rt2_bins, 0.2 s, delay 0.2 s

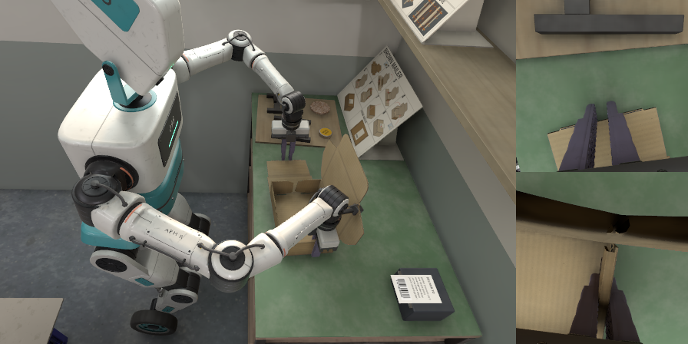R 573 -150 15, 3 1 -100, 16 -99 0, 9. L 487 242 13, 4 2 -100, 100 7 4, 15. Base. Camera 372 -630 897, 1 66 -75, 100 6 6

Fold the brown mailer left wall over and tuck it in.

0 128 128 128 128 128 128 245 128 128 132 113 112 152 224 128 128 128
